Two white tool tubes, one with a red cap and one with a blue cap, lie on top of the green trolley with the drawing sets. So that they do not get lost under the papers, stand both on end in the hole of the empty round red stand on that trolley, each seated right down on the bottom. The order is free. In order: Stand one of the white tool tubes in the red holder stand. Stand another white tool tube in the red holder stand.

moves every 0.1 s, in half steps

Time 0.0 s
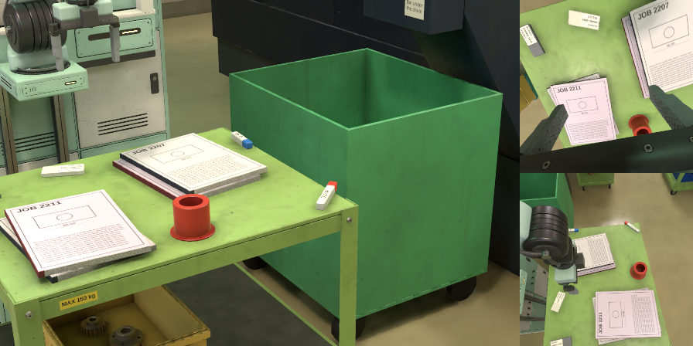C523 R407621684500600500586500551110e368519746

R500498502500500500460
R517504503498502500460
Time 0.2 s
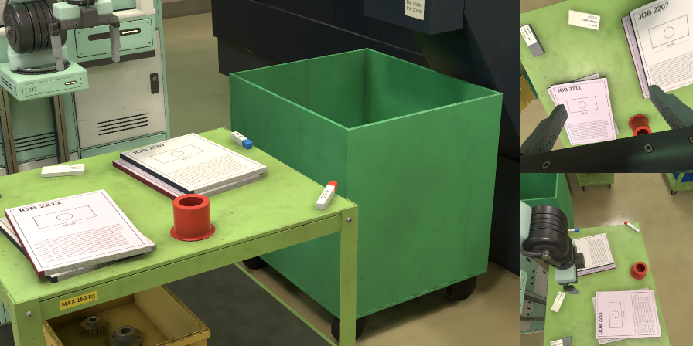C523 R407621684500600500586500551110e368519746

R539512502498504498460
R574524502493506497500
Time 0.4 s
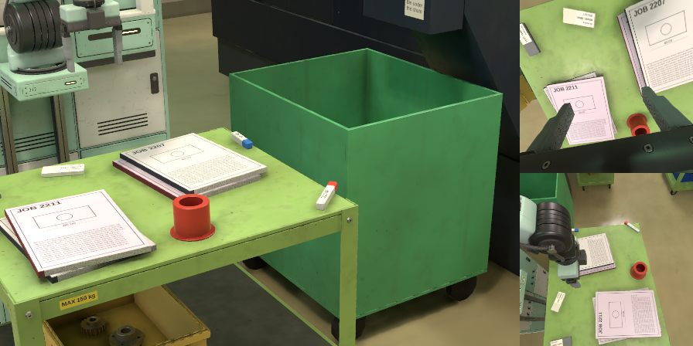C523 R410622684500600499586500550092e369519744

R605534502491510498466
R625540502487512497500
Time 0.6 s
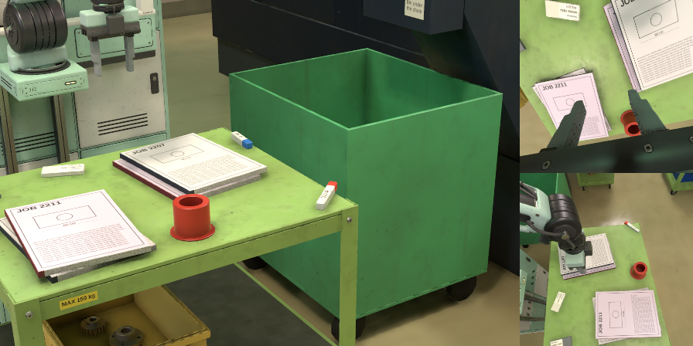C523 R423626684501600496589502546058e373520740

R635544502485514495500
R635544502485516495500
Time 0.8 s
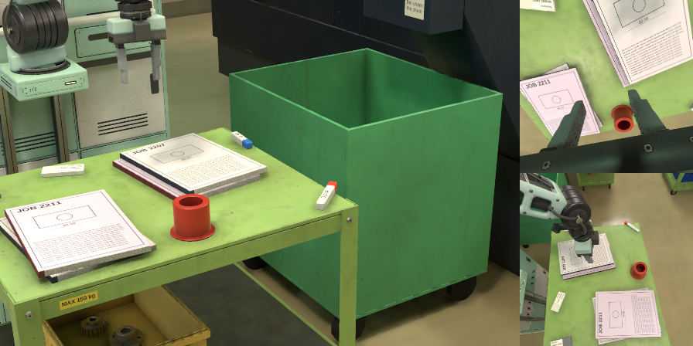C523 R437631684502599490591503542058e381522735

R635544502483518496500
R635544502482520494500
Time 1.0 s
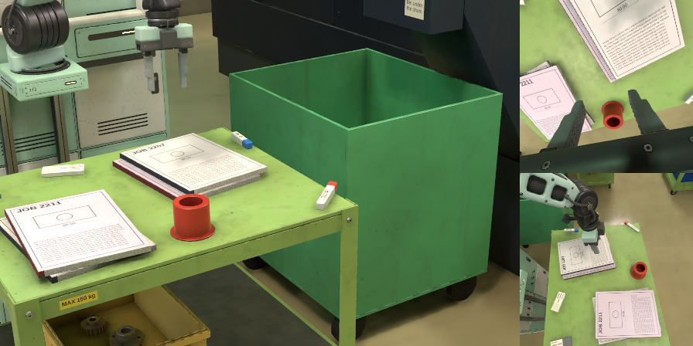C523 R450636684502599484593504536058e390525731

R635542502480520494500
R635542500480520494500
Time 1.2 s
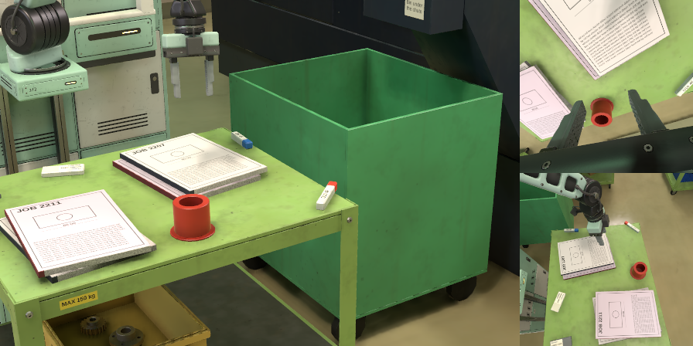C523 R464640684502598478596504529058e400529729

R635542500480520494500
R633542498480520494500
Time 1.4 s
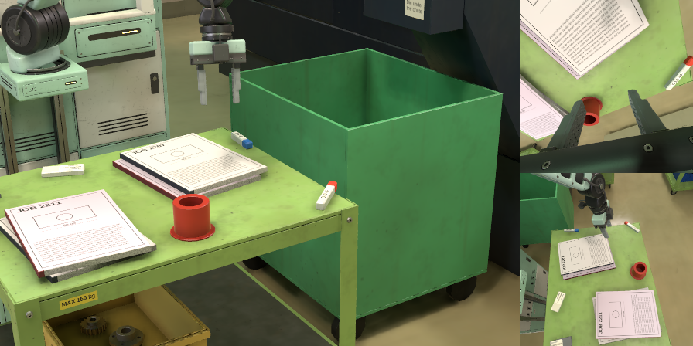C523 R478645684502596472598504522058e412535729

R633542498480520494500
R633542498480518494500
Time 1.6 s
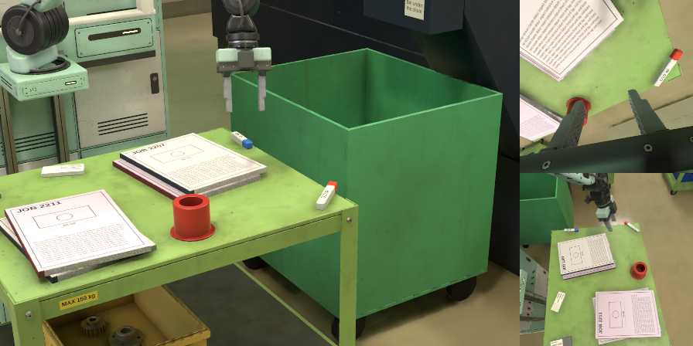C523 R491649684502594466599504514058e423543730

R633544498480518494500
R626548497483516496500
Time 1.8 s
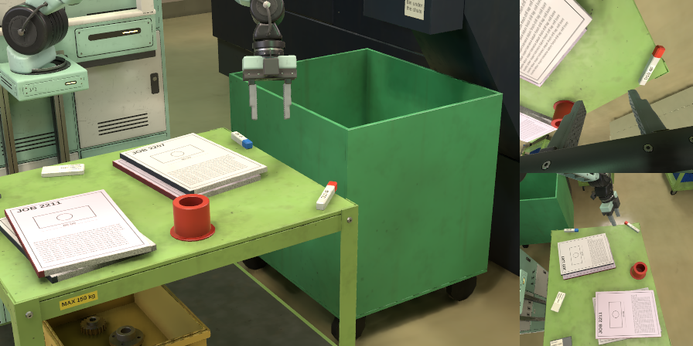C523 R504654684501592460600503508058e433552733

R626558495483516496500
R616568489485514495500
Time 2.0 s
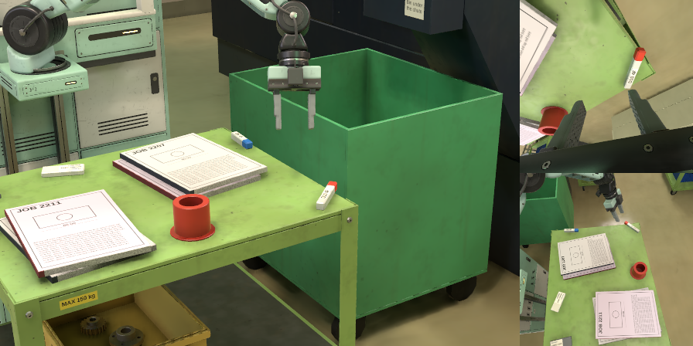C523 R517660683499589455600502502058e443564734

R604578488487514495500
R572576483489510496500
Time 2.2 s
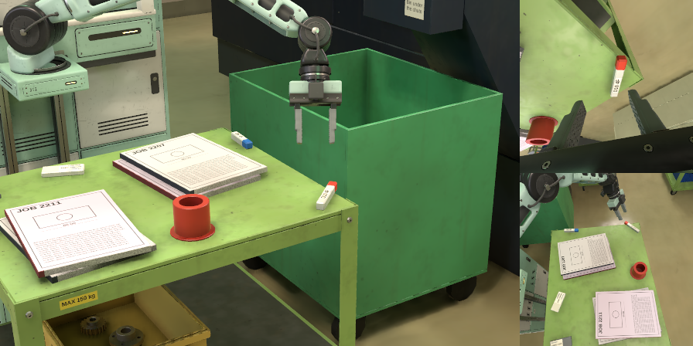C523 R527668682498588452600501497058e451580734

R540566485
R514540487
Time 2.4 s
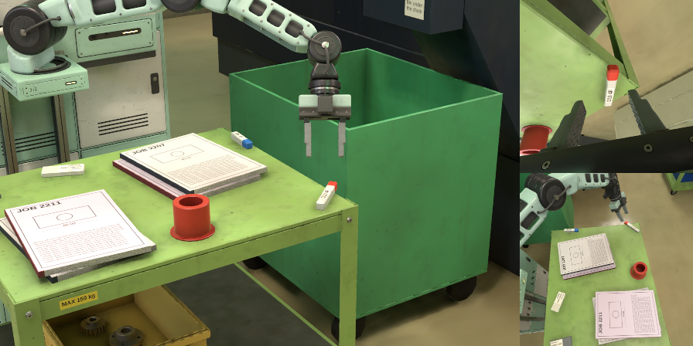C523 R530675681498587451600501497058e455592734

R503516493498500498500
hold
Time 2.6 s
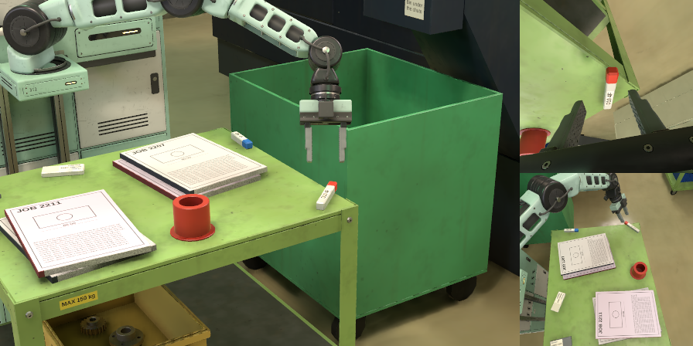C523 R530676680498587450600500496058e455594733

hold
hold
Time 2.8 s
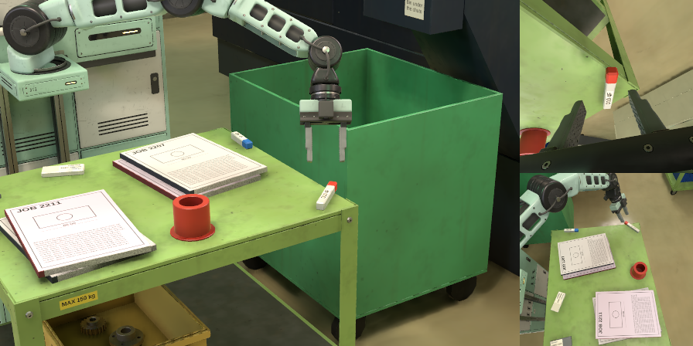C523 R530676680498587450600500497058e455594734

hold
hold
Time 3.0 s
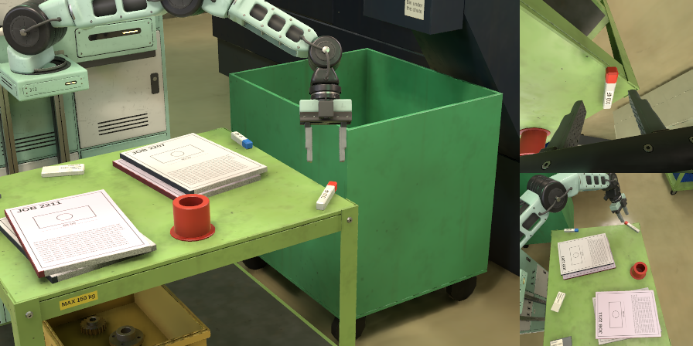C523 R530676680498586450600500497058e455594734

R498496500
hold
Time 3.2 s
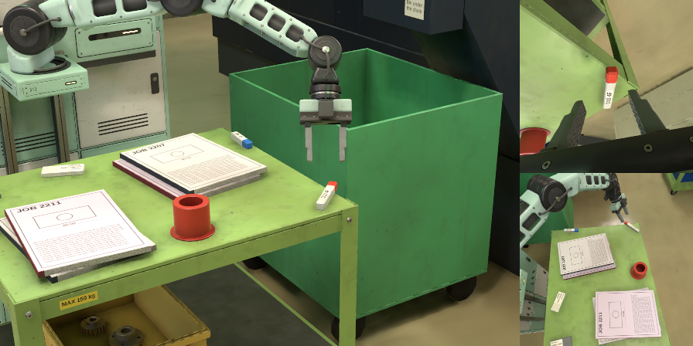C523 R530676680498586450600500497058e455594734

hold
R498496502
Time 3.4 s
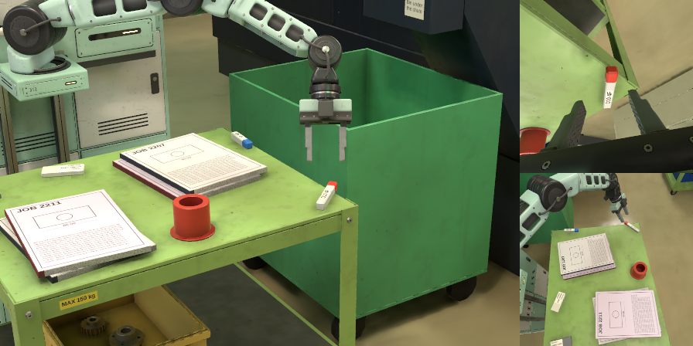C523 R530676680498586450600500497058e455594733

hold
hold
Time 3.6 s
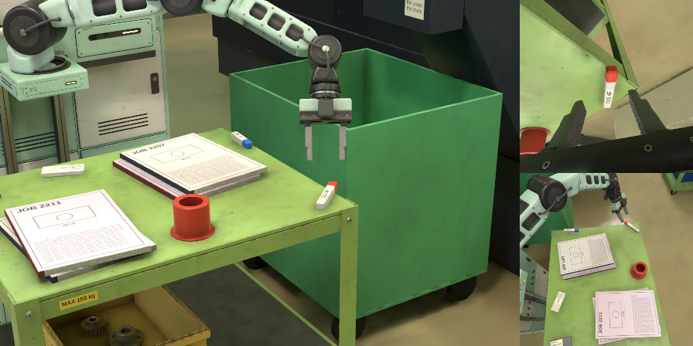C523 R530675680498586450600500497058e455594734

R498522490
R497544478
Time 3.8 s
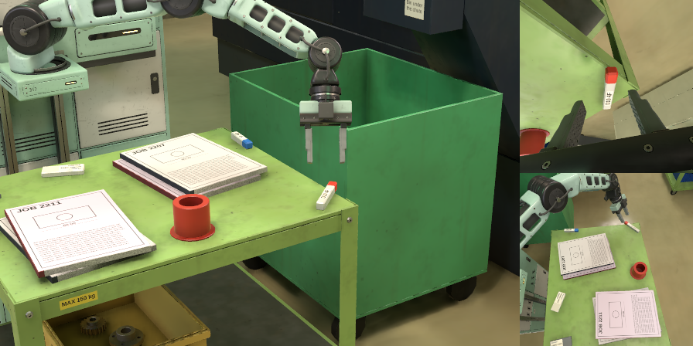C523 R530678679498586450600500497058e455594733

R496560472
R499554476
